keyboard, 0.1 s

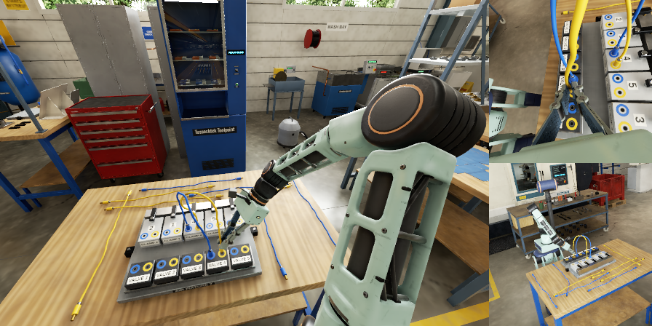R -67 551 369, -57 77 -27, -43 0 90, 9. Base. Head -12 33. Camera 670, 0 55 83, 100 0 0

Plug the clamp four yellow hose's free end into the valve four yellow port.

> f2 x9
